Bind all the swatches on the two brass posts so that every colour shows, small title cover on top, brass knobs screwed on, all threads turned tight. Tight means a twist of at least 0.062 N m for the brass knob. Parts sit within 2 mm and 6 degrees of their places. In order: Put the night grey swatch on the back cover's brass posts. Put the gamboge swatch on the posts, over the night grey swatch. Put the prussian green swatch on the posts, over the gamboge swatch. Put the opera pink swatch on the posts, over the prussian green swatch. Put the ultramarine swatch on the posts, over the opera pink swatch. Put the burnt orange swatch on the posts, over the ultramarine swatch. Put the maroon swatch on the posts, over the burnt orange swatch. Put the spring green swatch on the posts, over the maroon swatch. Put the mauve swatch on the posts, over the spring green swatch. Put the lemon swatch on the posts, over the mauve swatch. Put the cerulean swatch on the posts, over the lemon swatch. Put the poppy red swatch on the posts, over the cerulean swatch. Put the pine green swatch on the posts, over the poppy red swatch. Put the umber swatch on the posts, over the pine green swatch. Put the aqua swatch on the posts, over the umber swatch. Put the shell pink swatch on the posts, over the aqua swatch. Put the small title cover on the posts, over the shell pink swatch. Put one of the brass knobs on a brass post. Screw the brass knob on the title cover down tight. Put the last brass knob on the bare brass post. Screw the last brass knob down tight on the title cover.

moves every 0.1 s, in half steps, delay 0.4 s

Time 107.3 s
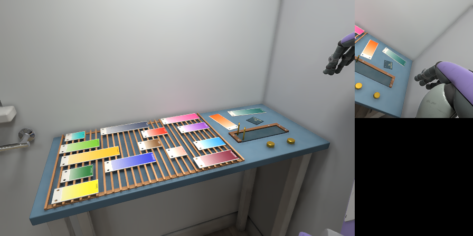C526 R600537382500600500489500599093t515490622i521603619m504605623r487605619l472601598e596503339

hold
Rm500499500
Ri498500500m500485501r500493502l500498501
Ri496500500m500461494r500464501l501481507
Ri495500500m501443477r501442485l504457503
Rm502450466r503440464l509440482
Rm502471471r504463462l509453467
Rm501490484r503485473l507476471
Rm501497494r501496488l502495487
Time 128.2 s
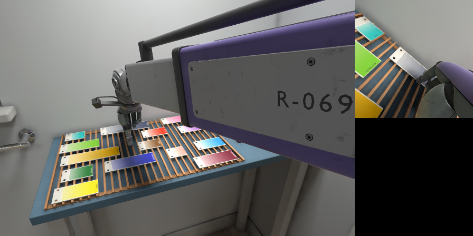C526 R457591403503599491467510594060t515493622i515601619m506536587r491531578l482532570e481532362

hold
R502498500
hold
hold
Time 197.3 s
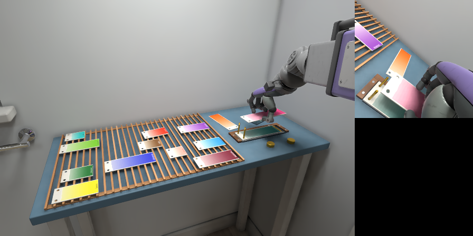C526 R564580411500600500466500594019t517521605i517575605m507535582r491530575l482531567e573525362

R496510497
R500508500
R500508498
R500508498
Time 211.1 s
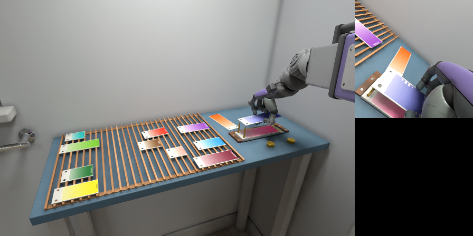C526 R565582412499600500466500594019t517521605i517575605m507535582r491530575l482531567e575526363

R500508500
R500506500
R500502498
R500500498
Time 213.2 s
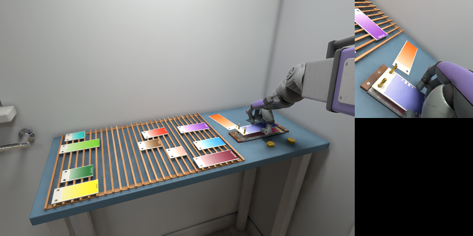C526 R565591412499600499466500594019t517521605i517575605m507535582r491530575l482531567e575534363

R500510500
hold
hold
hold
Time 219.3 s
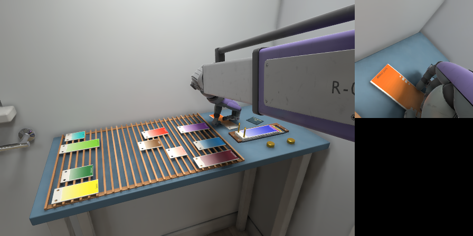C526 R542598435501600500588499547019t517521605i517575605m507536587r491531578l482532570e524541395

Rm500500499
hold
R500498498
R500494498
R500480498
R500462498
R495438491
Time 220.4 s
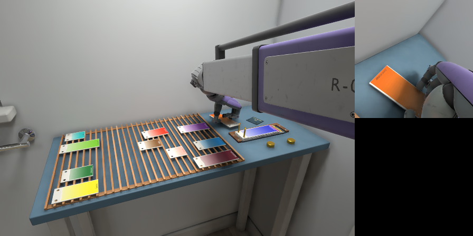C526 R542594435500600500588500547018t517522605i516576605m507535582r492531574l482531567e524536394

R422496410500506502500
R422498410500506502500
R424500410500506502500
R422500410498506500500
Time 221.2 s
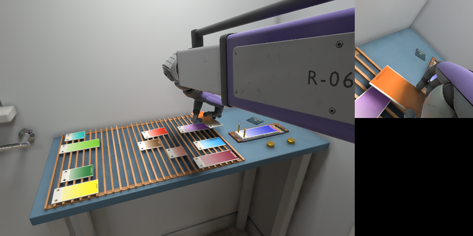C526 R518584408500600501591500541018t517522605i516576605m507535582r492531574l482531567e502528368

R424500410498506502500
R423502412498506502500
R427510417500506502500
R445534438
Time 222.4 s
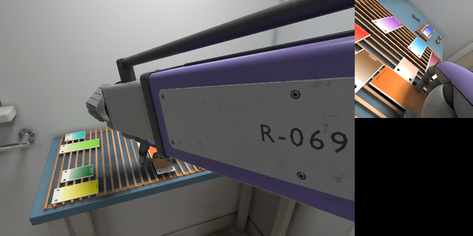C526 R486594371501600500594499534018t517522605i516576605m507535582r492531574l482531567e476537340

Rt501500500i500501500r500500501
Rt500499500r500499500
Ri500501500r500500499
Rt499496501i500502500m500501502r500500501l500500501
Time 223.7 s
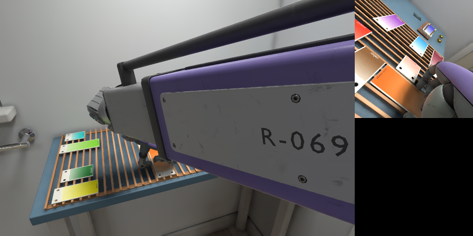C526 R485595372500600500593500536024t516518606i516578605m506536587r491531578l482532570e477537339

R504492501502414500500
R504494501502414500500
R504494501502414502500
R504496501502414502500
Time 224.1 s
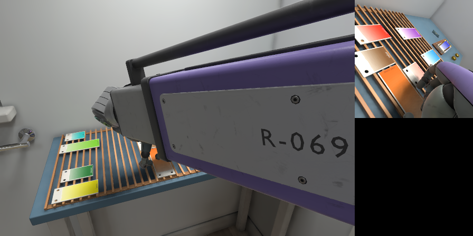C526 R485593372500600499575501567024t516518606i517579605m506536587r491532578l482532570e483535333

R504496501500414502500
R504496501500416502500
R504496503500414502500
R504498503502416502500
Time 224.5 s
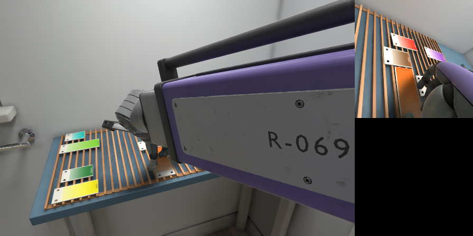C526 R486592372501600500526500596024t516518606i517579605m506536587r491532578l482532570e496534325

R504498503502416502500
R504498503500414502500
R504498503500414502500
R502498502500412502500
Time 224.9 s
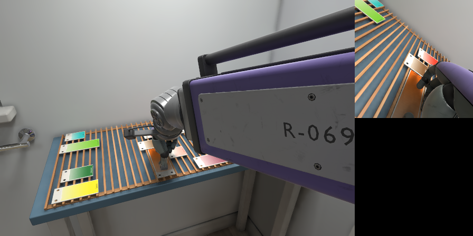C526 R486592372501600499463501593024t516518606i517579605m506536587r491532578l482532570e512533328

R502498502500414502500
R502496502498414502500
R502498502498414502500
R502498500498414502500
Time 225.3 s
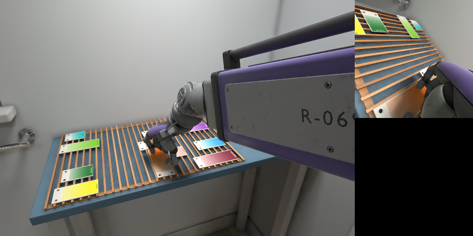C526 R486592372501600500419501558024t516518606i517579605m506536587r491532578l482532570e520533339

R502498500498424502500
R504498501498438502500
R502498500498458500500
R502498500498480500500
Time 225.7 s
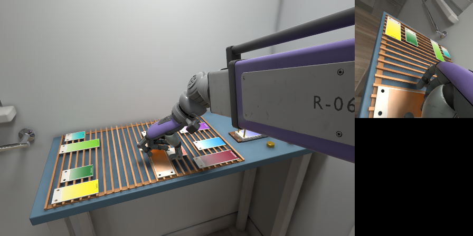C526 R486591373501600501400501504024t516518606i517579605m506536587r491532578l482532570e521534354

hold
hold
R500508500
R500518500500502500500
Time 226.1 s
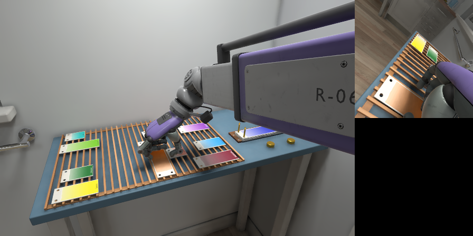C526 R486591373500600501405500467024t516518606i517579605m506536587r491532578l482532570e519534362

R500522500
R502520500500502500500
R502512500
hold
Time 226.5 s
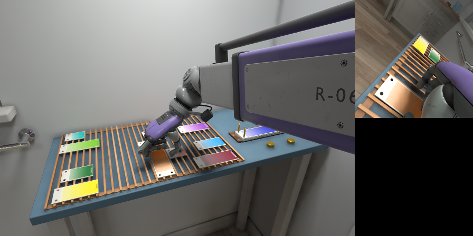C526 R486592373500600500406500467024t516518606i517579605m506536587r491532578l482532570e519536363

hold
Rt500502499i500498500
Rt500504498i500495500
hold
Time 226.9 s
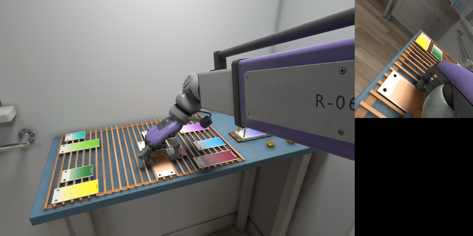C526 R486596373500600500405500468024t516518606i517579605m506536587r491532578l482532570e519538363

Rt501504499i501495500
Rt500501500i500499500m500500499r500499499
Rm501499498r500499497l501500499
Rm501499497l501499498
Rm500499497r500499496
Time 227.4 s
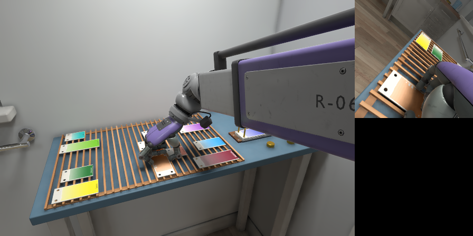C526 R486596373500600500405500468020t516521605i517576605m506536587r491532578l482532570e519538363

hold
hold
R500498500
R502494500
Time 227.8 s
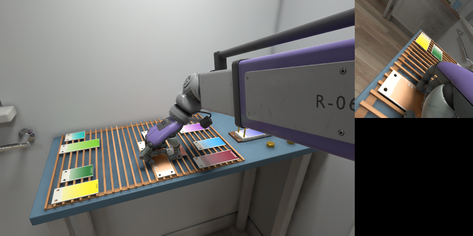C526 R486596373500600500405500468019t516521605i517575605m507535584r491531576l482531568e519538363

R502480500
R508464501500504500500t500502499i500499499l501500499
R523442510500512500500
R543432519500524500500
R570436532500538500500i500498500
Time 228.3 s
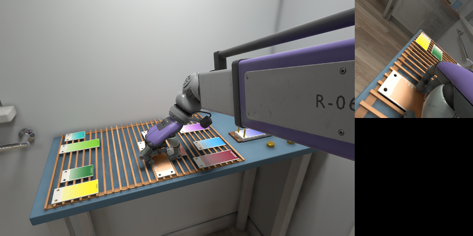C526 R486595373500600500405500468019t516521605i517575605m506535583r491530575l482531567e519537363

R592450542500550500500m500499499
R605466550500558500500
R609480551500562500500
R609492551500562500500
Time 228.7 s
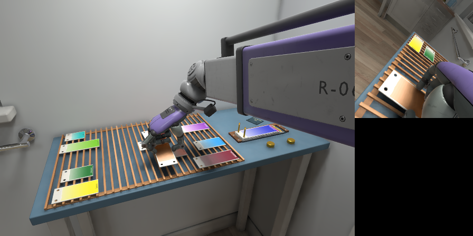C526 R492584376500600500402500478019t516522605i516576605m506535583r491530575l482531566e526527362

R611496553502562498500
R611498553502562498500
R611500553502562498500
R609500553500562498500
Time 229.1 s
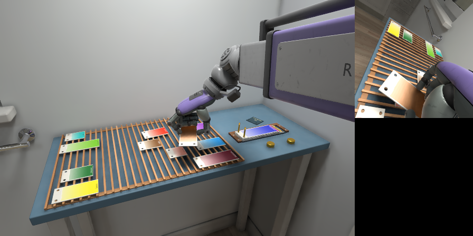C526 R511579385500600499401500517018t516522605i516576605m506534582r491530575l482531566e545523360

R611500553500562498500
R609500553500560498500
R609500551502560498500
R602500547502558498500
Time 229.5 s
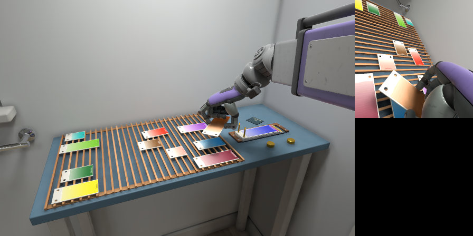C526 R530578394499600500414500551018t516522605i516576605m506534582r491530575l482531566e556523359

R588500541502550498500
R566506531500536498500
R543510521500524498500
R520508512500514498500
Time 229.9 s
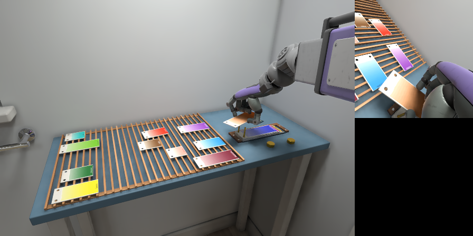C526 R551578405499600499441500581018t516522605i516576605m506534582r491530575l482531566e568523360

R508502503
hold
hold
R494506497
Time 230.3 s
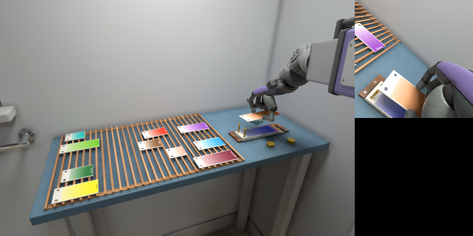C526 R565579411499600500465500593018t516522605i516576605m506534582r491530575l482531566e575524362

R489512494
R485516491
R485516491
R491512494
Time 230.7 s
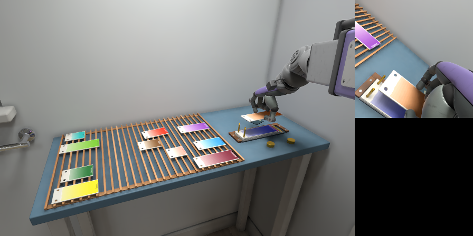C526 R566580412500600500467500594018t516522605i516576605m506534582r491530575l482531566e574525363

R496510497
R500508498
R500508500
R500508500
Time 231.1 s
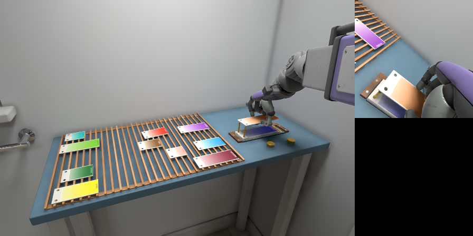C526 R563583410500600500467500594018t516522605i516576605m506534582r491530575l482531566e572527361

R500510500
hold
R500502498
hold
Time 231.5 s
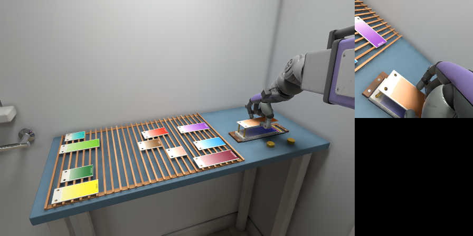C526 R563585411500600500467500594018t516522605i516576605m506534582r491530575l482531566e572529362

hold
hold
R498500500
R498500498
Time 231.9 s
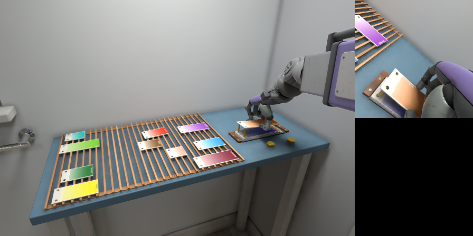C526 R563586410500600500467500594018t516522605i516576605m506534582r491530575l482531566e572530361

R498502498
R500502498
R502504500
hold
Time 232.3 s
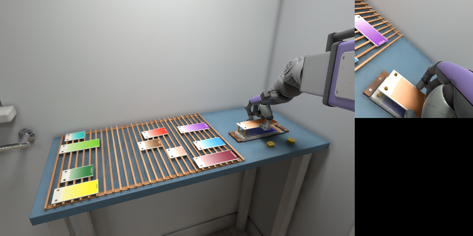C526 R563587410500600500467500594018t516522605i516576605m506534582r491530575l482531566e572530361

hold
hold
R500500498
R500504500
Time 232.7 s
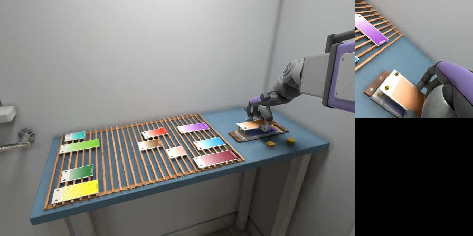C526 R563587410500600500467500594018t516522605i516576605m506534582r491530575l482531566e572530361

R502506500
R502508500
R500508498
R500508498
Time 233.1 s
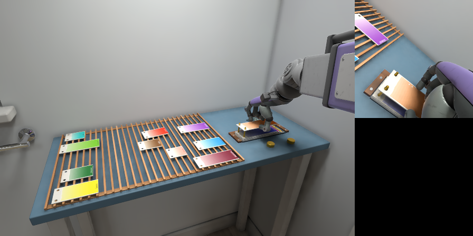C526 R563588410500600500467500594018t516522605i516576605m506534582r491530575l482531566e572531361

R500508498
R500510498
R500510498
R500508500
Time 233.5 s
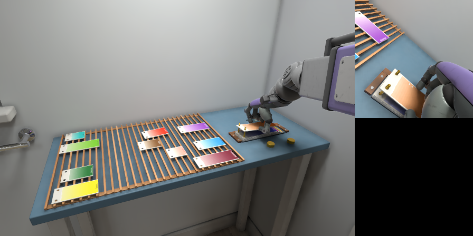C526 R563589411500600500467500594018t517522605i516576605m506534582r491530575l482531566e572532362

R500508500
R500508500
R500508498
R502508498
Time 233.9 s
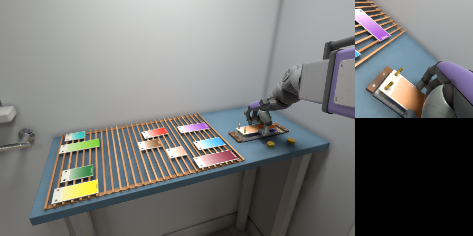C526 R563591410500600500467500594018t517522605i516576605m506534582r491530575l482531566e572534362

hold
hold
R500498500
hold
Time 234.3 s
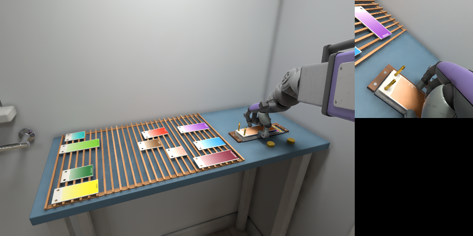C526 R563593410500600500467500594018t517522605i516576605m506534582r491530575l482531566e572536362

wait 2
Rr500500499
Rt500501500i500499500
Rt500499500i500501500r500500501
Rr500500501
Rt500499501i500502500r499500500
Rt499496502i499503501m500501502r500500501l500500502
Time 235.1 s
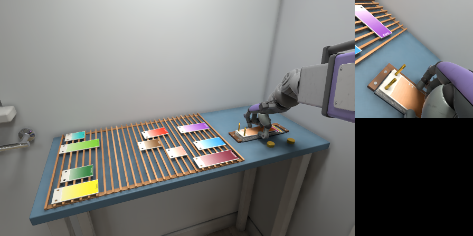C526 R563594411500600500467500594018t517522605i516576605m506534582r491530574l482531566e572536362

Ri500502500m500501503r500501502l500501502
Rm500502504l500501502
Rt500499500i500500499l500501502
Rm500501502l500501502
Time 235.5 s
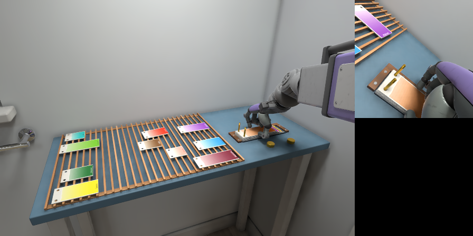C526 R563594411500600500467500594020t516521605i516578606m506534582r491530575l482531566e572536362

hold
Rl500500502
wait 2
R500482498
R500464498
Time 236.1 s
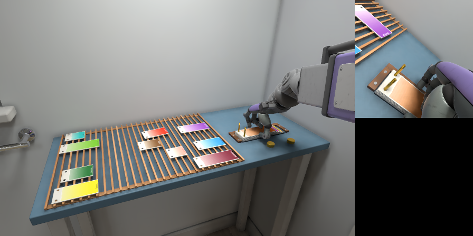C526 R563594411500600500467500594025t516517607i516579605m506536586r491531578l482532570e572536362

R500438498
R500424498
R500428500
R500446500
R500472500
hold
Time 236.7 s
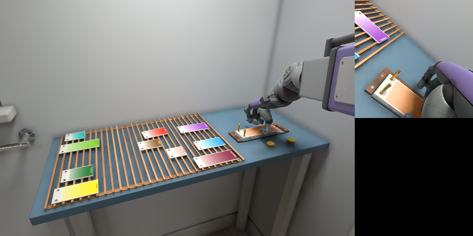C526 R563586410500600500467500594025t516517607i516579605m506536586r491531578l482532570e572528361

hold
hold
hold
B499500500
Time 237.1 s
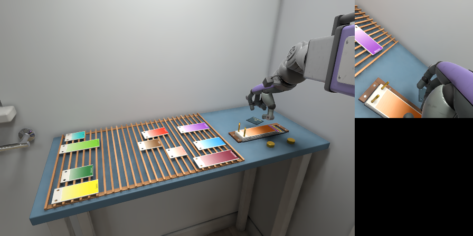C526 R563577411500600500467500594025t516517607i516579605m506536586r491531578l482532570e572522361

B491500500
B477500500
R503494494 B467500500
B469500501
B482500501
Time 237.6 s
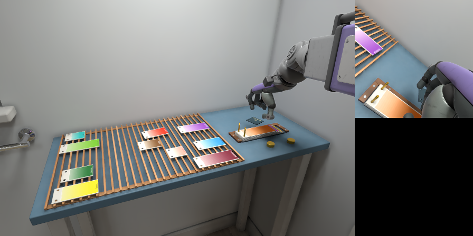C526 R563577410500600500467500594025t516517607i516579605m506536586r491531578l482532570e572522361

hold
hold
hold
hold
